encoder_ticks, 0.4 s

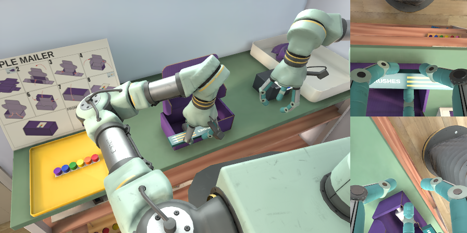R joints 110 49 -97 125 -109 109 90, 393 -213 176, 0 0 -100, -64 77 0, 45, tips 0 -31 147, 26 15 147, -26 15 147. L joints 78 20 -70 126 -154 147 174, 379 57 116, 9 3 -100, -66 75 -3, 41, tips 0 28 145, 24 -12 145, -27 -15 146. Torso joints 317. Base. Camera -33 234 665, 67 -18 -73, -26 -97 0
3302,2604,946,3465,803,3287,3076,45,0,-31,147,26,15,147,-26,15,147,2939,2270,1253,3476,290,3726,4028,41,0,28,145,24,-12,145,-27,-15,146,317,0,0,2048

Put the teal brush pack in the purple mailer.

3302,2603,946,3465,803,3287,3076,45,0,-31,147,26,15,147,-26,15,147,2961,2191,1224,3263,282,3639,3932,26,0,24,144,15,-10,142,-17,-9,142,317,0,0,2048
